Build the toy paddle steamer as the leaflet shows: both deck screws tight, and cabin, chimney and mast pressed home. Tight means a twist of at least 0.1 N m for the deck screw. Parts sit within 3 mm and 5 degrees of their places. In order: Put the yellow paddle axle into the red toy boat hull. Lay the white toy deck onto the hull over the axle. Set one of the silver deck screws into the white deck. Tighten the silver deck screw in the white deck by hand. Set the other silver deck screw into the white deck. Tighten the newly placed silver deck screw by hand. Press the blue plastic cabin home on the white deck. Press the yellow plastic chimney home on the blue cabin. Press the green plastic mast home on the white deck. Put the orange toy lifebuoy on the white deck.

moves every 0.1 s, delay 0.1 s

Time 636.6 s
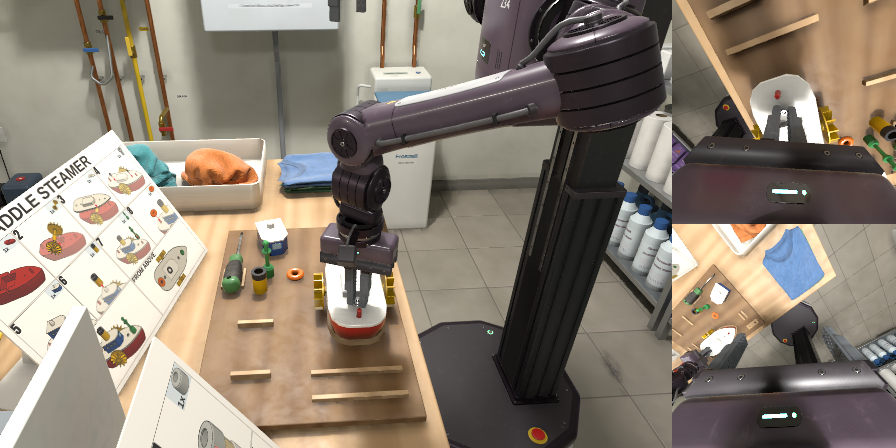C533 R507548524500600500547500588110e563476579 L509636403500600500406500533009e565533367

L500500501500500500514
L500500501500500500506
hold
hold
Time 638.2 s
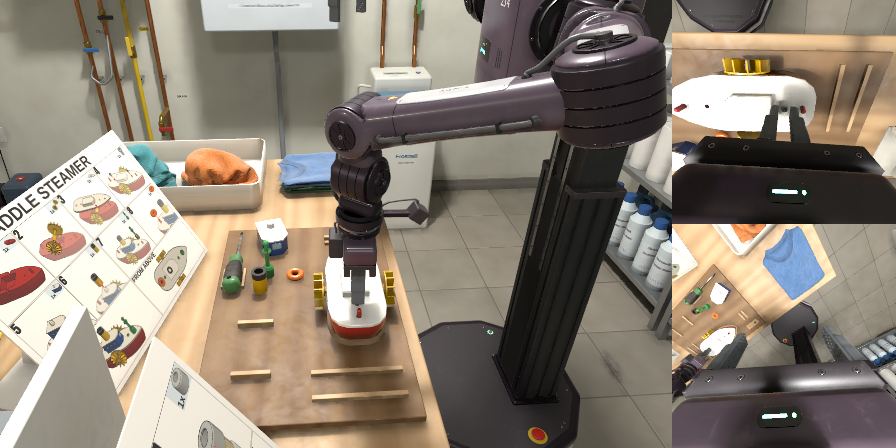C533 R507548524500600500547500588110e563475579 L510633403501600500510500401015e567537366

L501499500500442501500
L501500500500442500500
Re498501498 L501500501500443500500e497501501
L501501501500443500500
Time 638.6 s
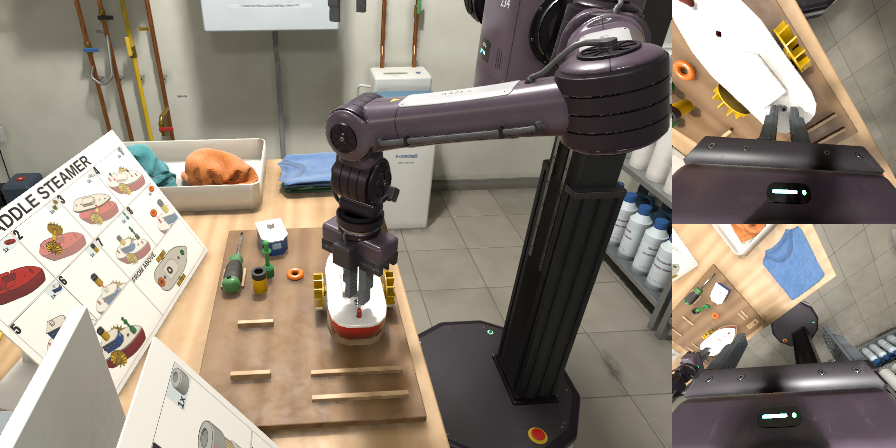C533 R507548524500600500547500588110e563476579 L509634403500600501583500444015e568539366

L500502501500442500500
L501504501500442499500
L501506502500447500500
L501505501499467500500
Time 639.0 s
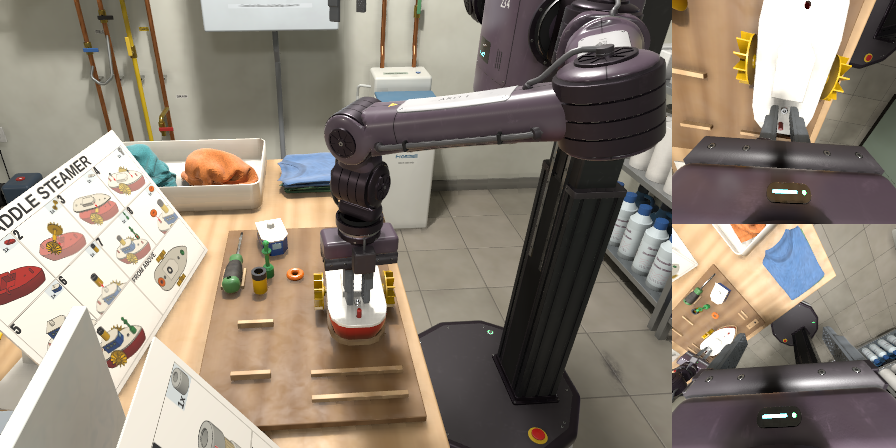C533 R507548524500600500547500588110e563476579 L509635403500600501596500527015e568540366

L501502501500488500500
L501500501500498500500
hold
hold
L501499501500500500484
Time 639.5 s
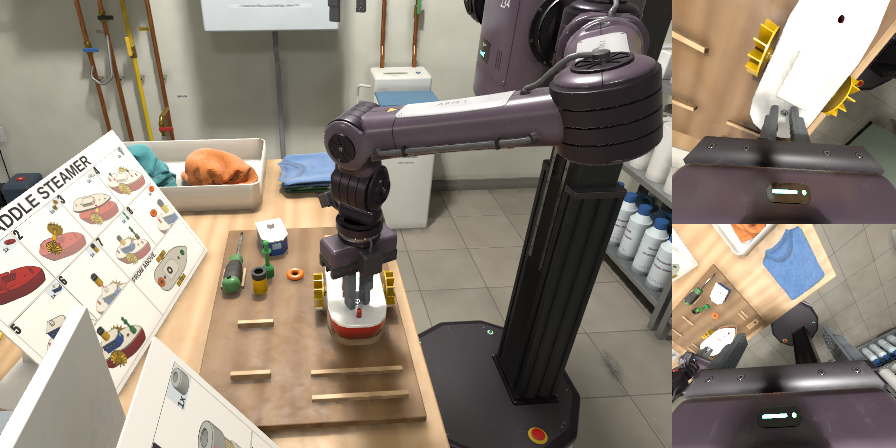C533 R507548524500600500547500588110e563476579 L509637403500600500589500546015e567541366

hold
hold
hold
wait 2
L501499501500512500500e496497501
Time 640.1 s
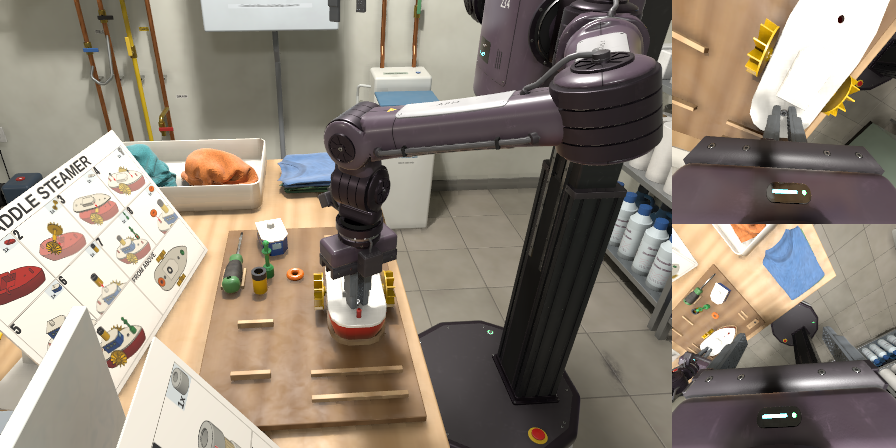C533 R507548524500600500547500588110e563476579 L509637403500600500589500546009e567541366

L501499501500533500500
L501499501500547500500
L501499500500551500500
L501499500500552500500e498495500
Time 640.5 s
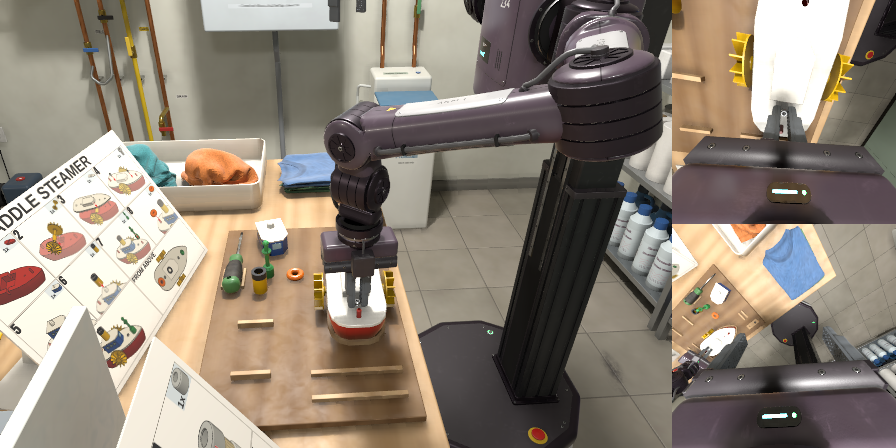C533 R507548524500600500547500588110e563476579 L509637403500600500600500505009e567540366

L501499501500552500500
L501499501500552500500
L501499501500552500500
L501499501500552501500e497494502
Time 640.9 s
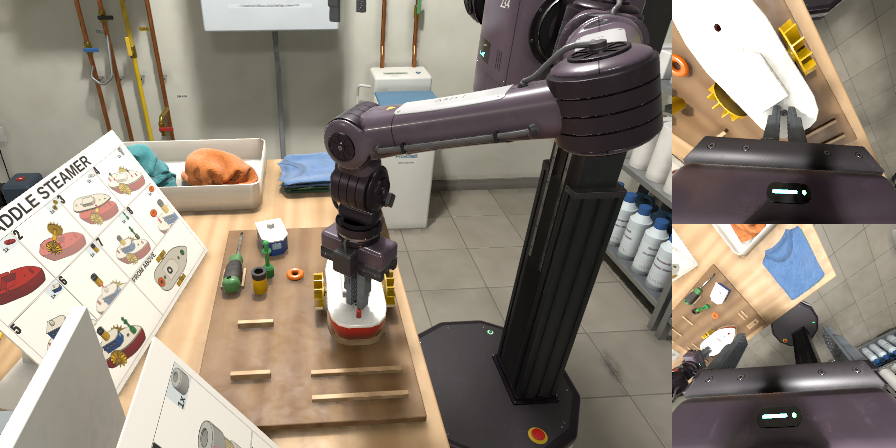C533 R507548524500600500547500588110e563476579 L509637403501600500574500432009e566539366

L501499501500551501500
L501499501500551500500
L501499501500552500500
L501499501500552500500
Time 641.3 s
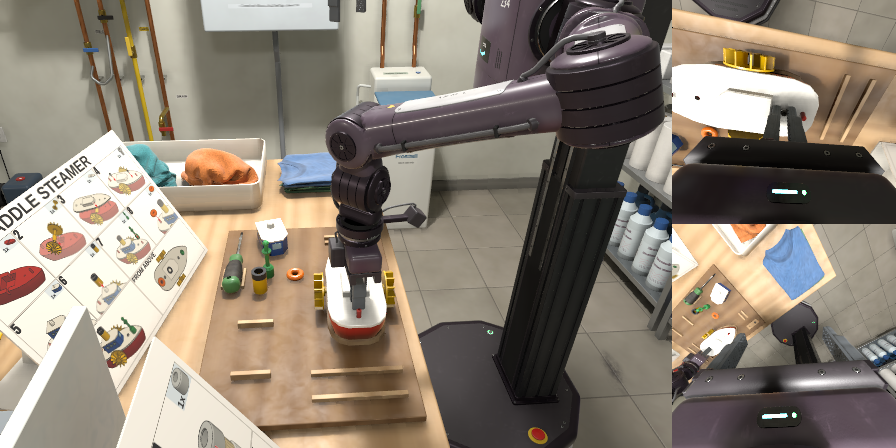C533 R507548524500600500547500588110e563476579 L509637403500600500504500400009e566537367

L501499501500552500500
L501499501500552500500e495494503
L501499502500552500500
L501499502500552500500
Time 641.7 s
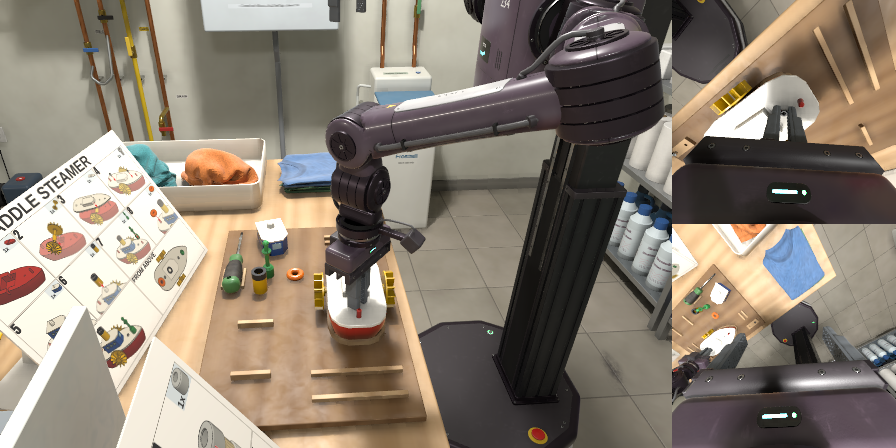C533 R507548524500600500547500588110e563476579 L509637403500600500432500427009e565536367

L501499501500551500500
L501499501500552500500
L501499501500552500500e495492503
L501499501500540500500
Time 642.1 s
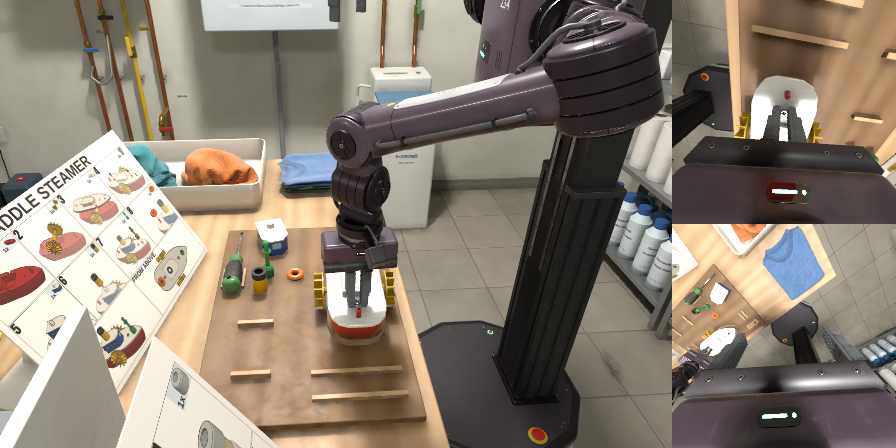C533 R507548524500600500547500588110e563476579 L509637403500600500400500497009e565535367

L501499501500519500500
hold
hold
L501499501500500500515
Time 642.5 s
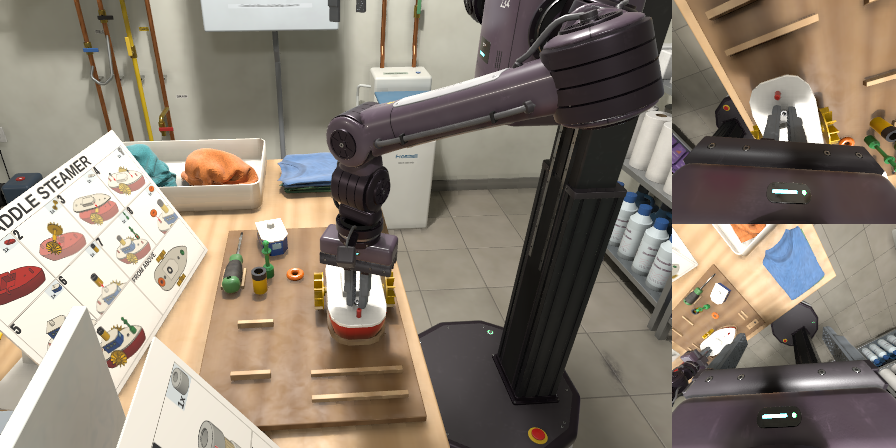C533 R507548524500600500547500588110e563476579 L509637403500600500405500533009e564533368

L501499501500500500506
hold
hold
L501498501500496500500
L501494501500476500500
